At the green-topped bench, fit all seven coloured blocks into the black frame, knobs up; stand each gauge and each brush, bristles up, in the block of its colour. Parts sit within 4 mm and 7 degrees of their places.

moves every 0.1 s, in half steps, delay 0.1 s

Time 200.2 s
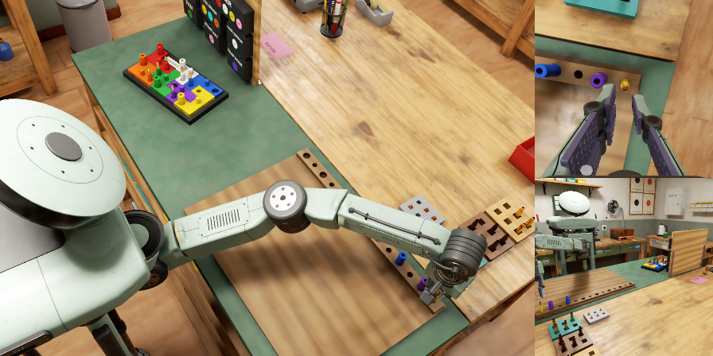C554 R608770368514598513568500427020e522734400

R502504501
R505528504
R508554507e505518516
R510560509
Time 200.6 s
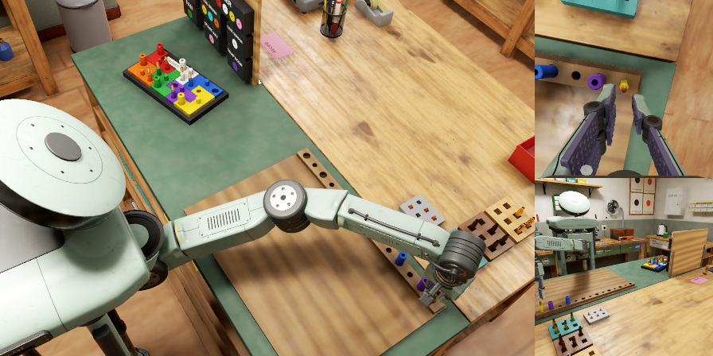C554 R609775369515598514568500427020e522736401

R507548504500500500487
R504524501
hold
hold
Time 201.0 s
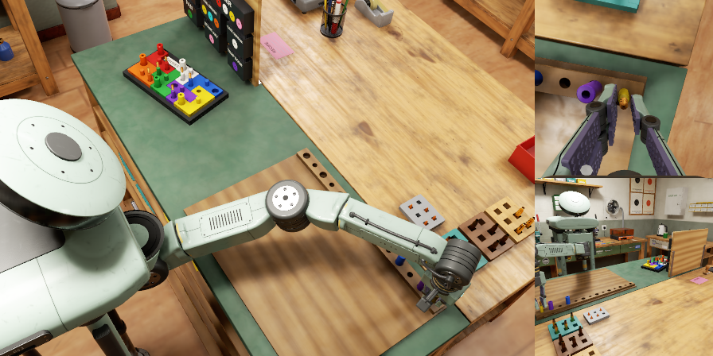C554 R610781370515598514568500427013e523739403

hold
hold
hold
hold
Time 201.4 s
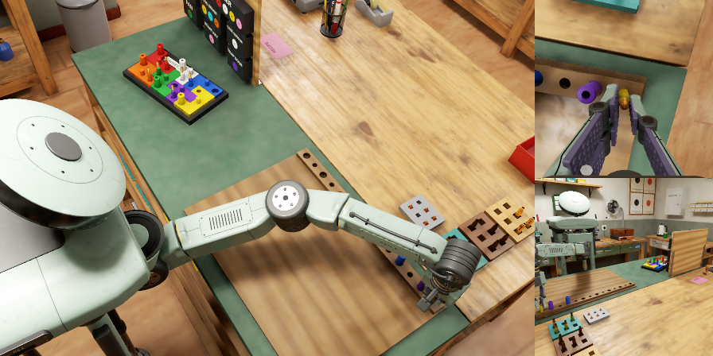C554 R610781370515598514568500427012e523739403

R500494500
R500468500
R497436503
R487420513
